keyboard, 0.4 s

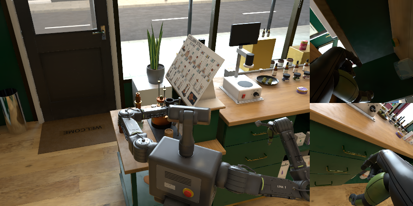R 608 898 1168, 5 98 17, 26 -17 95, 40, tips 15 9 124, 15 85 125, 6 43 74, -10 40 66, -22 40 60. L 180 946 1630, -7 28 96, -99 10 -10, 39, tips 15 -10 124, 15 -84 125, 7 -44 74, -10 -40 66, -21 -39 60. Base. Camera 1074, 0 50 86, 100 1 0

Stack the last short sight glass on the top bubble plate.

L> d8 f22 w36 k4 q7 j2 z4
